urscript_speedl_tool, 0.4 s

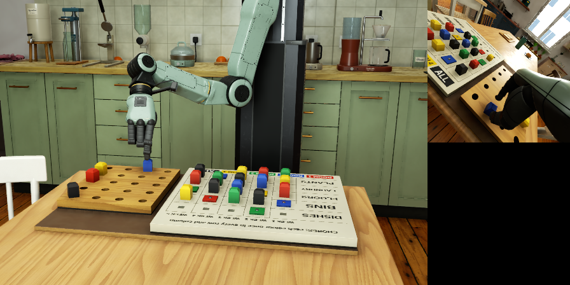R -187 373 1356, 0 100 -2, 6 -2 -100, 18, tips 19 31 148, 20 82 150, 8 53 90, -13 49 80. Camera 463, 0 25 97, 100 -1 0

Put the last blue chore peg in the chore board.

speedl(in_tool([-0.001, 0.000, 0.080, 0.00, 0.00, 0.00]), a=5)
rq_move(216)
set_thumb([0.000, 0.000, 0.000])
set_index([0.000, 0.000, 0.000])
set_middle([0.000, 0.000, 0.000])
set_ring([0.000, 0.000, 0.000])
